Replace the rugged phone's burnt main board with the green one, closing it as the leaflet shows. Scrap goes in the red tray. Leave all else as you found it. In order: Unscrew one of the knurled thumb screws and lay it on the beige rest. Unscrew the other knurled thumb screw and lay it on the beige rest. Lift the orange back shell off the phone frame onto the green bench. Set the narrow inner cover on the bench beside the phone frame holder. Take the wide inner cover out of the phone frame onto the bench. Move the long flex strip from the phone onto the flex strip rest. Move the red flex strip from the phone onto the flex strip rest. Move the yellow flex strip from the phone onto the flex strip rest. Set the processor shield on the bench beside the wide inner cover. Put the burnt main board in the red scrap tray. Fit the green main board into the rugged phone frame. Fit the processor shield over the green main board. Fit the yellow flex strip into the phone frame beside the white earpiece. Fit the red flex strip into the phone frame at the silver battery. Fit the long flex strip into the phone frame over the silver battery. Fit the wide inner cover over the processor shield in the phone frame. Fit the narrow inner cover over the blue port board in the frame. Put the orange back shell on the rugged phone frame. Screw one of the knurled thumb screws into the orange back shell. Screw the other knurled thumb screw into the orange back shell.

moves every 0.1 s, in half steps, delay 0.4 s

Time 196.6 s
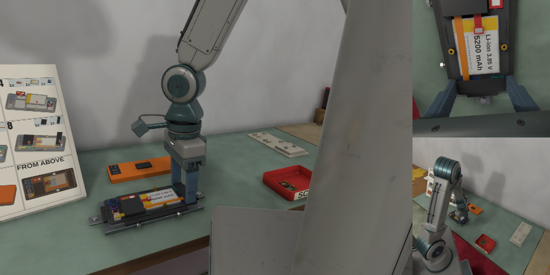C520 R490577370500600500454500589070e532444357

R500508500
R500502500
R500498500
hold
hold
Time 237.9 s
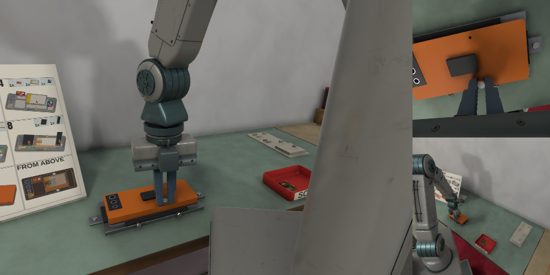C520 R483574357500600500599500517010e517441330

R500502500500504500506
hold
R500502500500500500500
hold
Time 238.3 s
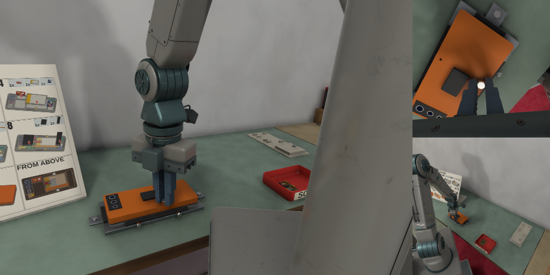C520 R483574357500600500589500454010e515441326

hold
R500500500
R500496500
R500488500
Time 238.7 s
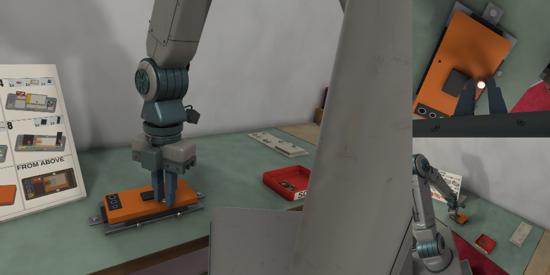C520 R483574357500600500588500453016e515441326

R503482503
R517476516500498500500
R534474532500494500504
R557476558500490500500
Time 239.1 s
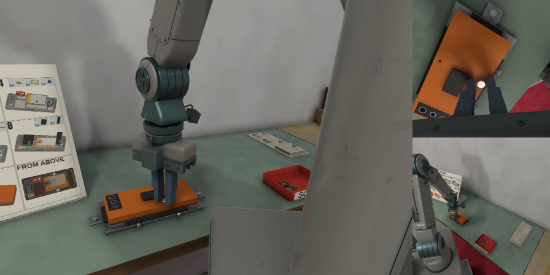C520 R483573357500600500588500453016e516440326

R579480579500490500500
R590486592500490500500
R596490595500488500500
R596494595501488498500
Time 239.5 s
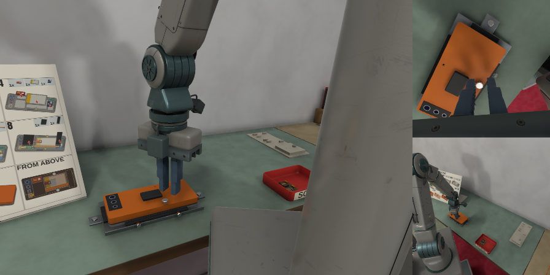C520 R487568361500600500590500456020e523437327

R595496597501490498500
R595500597500490500500e516510548
R597502597500490500500
R598504596501488498500
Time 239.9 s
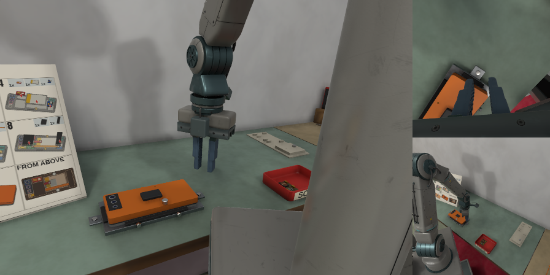C520 R506565381499600500593501463020e531436336

R598504596501488498500
R596506595500490500500
R593508596500490500500
R593510596500490500500
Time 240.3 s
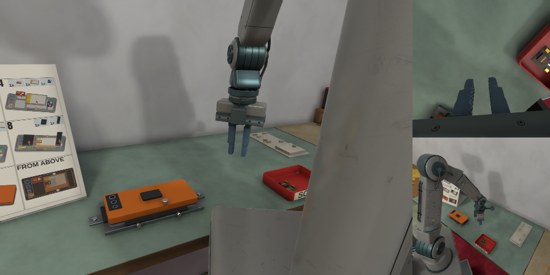C520 R526564401500600500595500470020e534439348

R596512595501490498500
R596516595501490498500
R592520593500490500500
R585524585500490500500
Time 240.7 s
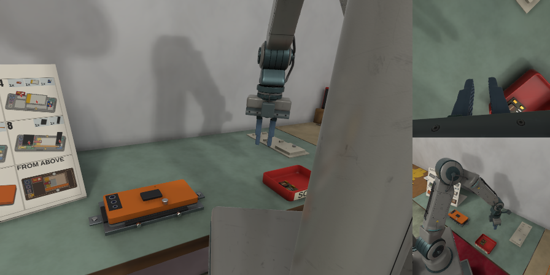C520 R546565422500600500598500478020e541445363

R575528573502490501500
R552530551
R530530531
R513520515501500498500
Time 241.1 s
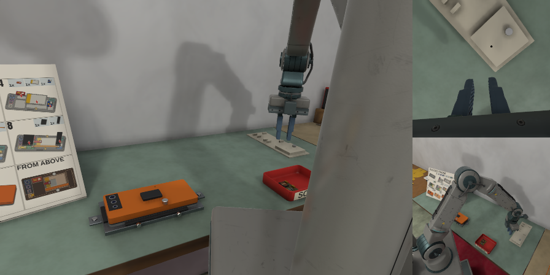C520 R566568442500600499599500485020e550456379

hold
hold
hold
R498512499
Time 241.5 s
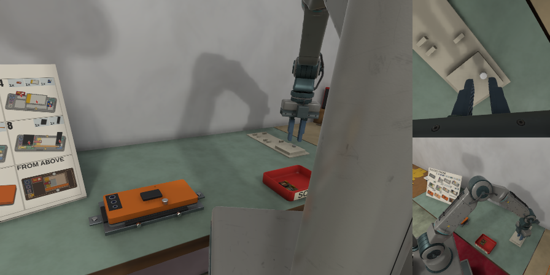C520 R575574452500600500599500488020e554463386

R498522499
R501522498
R501514498
R500508500
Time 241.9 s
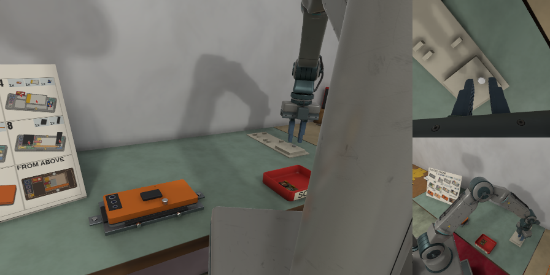C520 R576574452500600500599500488020e554463386

hold
R500504500
R501502498500498500487
R500502500
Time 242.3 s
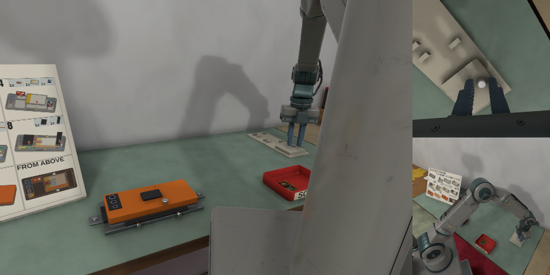C520 R576578452500600500599500488020e554465387

R500502500500500500500
hold
R500502500500500500497
R500502500500500500497
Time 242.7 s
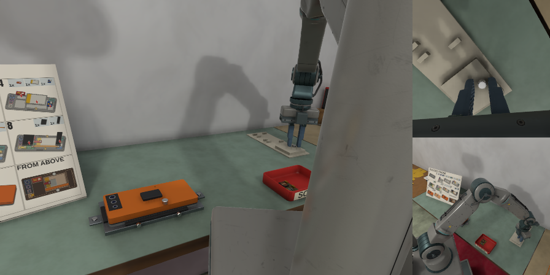C520 R576578452500600500599500489011e554465387

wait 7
R502502501
hold
hold
hold
R500500500
R500496500
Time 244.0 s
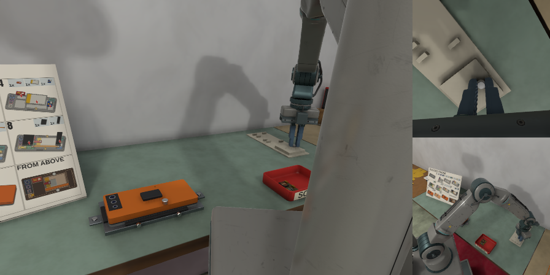C520 R576578452500600500599500489010e555465387

R500492500
R500488500
R500488500
R497486497500496500497
R487478490500476500497e494478480
R474468480499450502497e496466470
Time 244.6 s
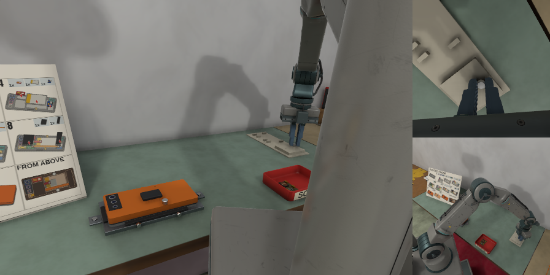C520 R576576452500600500599500489010e554464387

R457468464499422502497
R440474452499404502497
R430480445500396500500
R426482441498394499497
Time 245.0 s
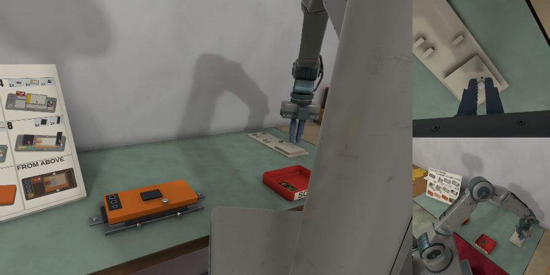C520 R574572450500600500600500501010e554460383

R423486437497394501500
R421490437497394501500
R419492436499394502500
R415494434499394502500
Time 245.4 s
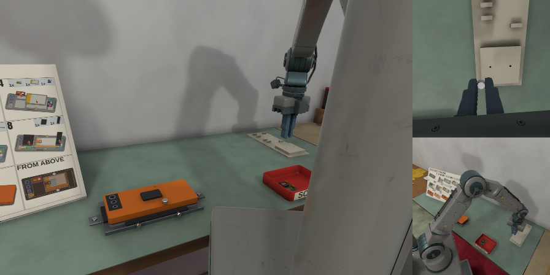C520 R561566440500600501576500565010e554450373

R415494434499396502500
R415496434497396501500
R415498434497394501500
R414500432499394502500
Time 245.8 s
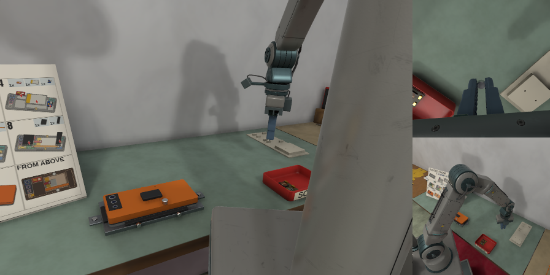C520 R544564426500600500508500600010e554444364

R414502432499396502500e483488473
R414502432499396502500
R414502433500394500500
R414504433500394500500
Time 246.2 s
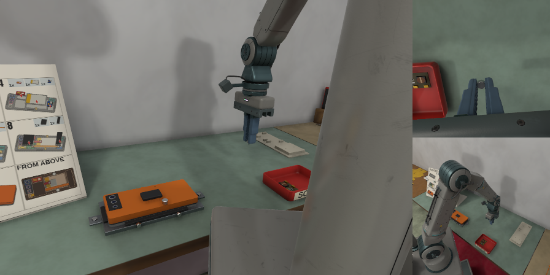C520 R526562412500600500436500577010e552440358

R414506432497396501500
R414508432497396501500
R415510434497394501500
R417514435500394500500
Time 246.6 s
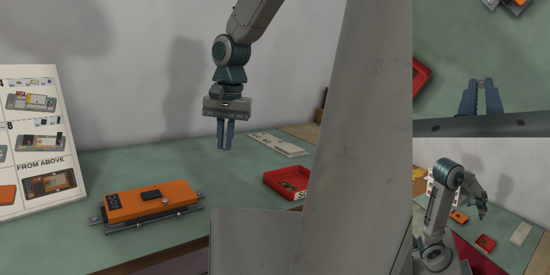C520 R508562398500600500401500510010e548440355

R420518438500396500500
R426522441497404501500e483536554
R443526455497432501500e492542562
R466528474499462502500e493536550
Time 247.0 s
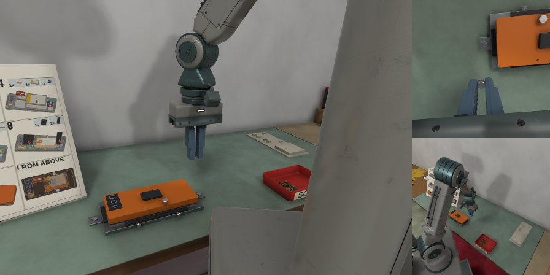C520 R491564383501600500422500437010e543442358

R482518486e496518524
hold
R500502500500500500500
hold
